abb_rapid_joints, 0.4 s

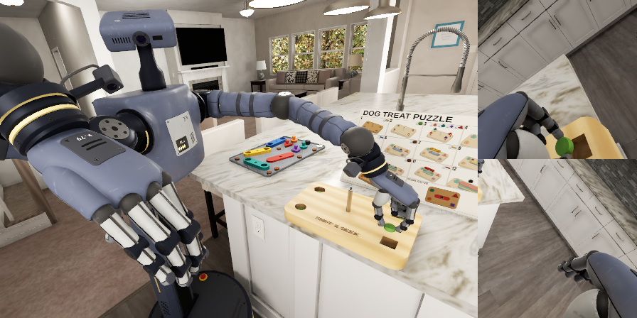R joints 45 124 -29 122 112 -58 14, 366 -441 1232, 0 0 -100, 100 0 0, 96, tips 15 -12 123, 21 106 124, 4 106 125, -13 107 122, -28 104 102. L joints 88 3 -99 54 71 -52 41, 704 -50 1004, -1 1 -100, -95 33 1, 11, tips 15 -27 124, 15 -63 126, 6 -43 70, -10 -41 62, -22 -39 56. Torso joints 758. Base. Camera 540 -584 1409, -35 85 -40, 94 34 -9
T_ROB_R: MoveAbsJ [45.1,124.3,-29.2,122.5,112.4,-57.8,14.4], vmax, fine, tool0;
T_ROB_R: g_MoveTo 96.0;
T_ROB_R: Set_thumb [14.9,-12.0,123.1];
T_ROB_R: Set_index [21.1,105.6,124.2];
T_ROB_R: Set_middle [3.9,106.3,125.3];
T_ROB_R: Set_ring [-12.5,106.7,121.6];
T_ROB_R: Set_little [-28.2,104.4,102.2];
T_ROB_L: MoveAbsJ [88.1,3.0,-98.9,53.5,70.6,-51.9,41.0], vmax, fine, tool0;
T_ROB_L: g_MoveTo 10.8;
T_ROB_L: Set_thumb [15.2,-27.4,124.1];
T_ROB_L: Set_index [15.3,-62.9,125.7];
T_ROB_L: Set_middle [6.1,-43.4,69.6];
T_ROB_L: Set_ring [-10.0,-41.1,62.2];
T_ROB_L: Set_little [-21.6,-39.4,56.5];
Set_torso [758.0];
Set_base [0.0,0.0,0.0];

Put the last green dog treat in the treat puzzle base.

T_ROB_R: MoveAbsJ [45.2,124.3,-29.3,122.4,112.5,-57.8,14.3], vmax, fine, tool0;
T_ROB_L: MoveAbsJ [85.3,1.6,-99.1,50.8,69.1,-49.0,39.8], vmax, fine, tool0;
T_ROB_L: g_MoveTo 0.0;
T_ROB_L: Set_thumb [15.8,-30.6,123.4];
T_ROB_L: Set_index [15.6,-59.7,124.9];
T_ROB_L: Set_middle [6.0,-43.3,69.4];
T_ROB_L: Set_ring [-10.1,-41.3,62.0];
T_ROB_L: Set_little [-21.2,-39.3,57.3];
Set_base [-0.1,0.0,0.0];
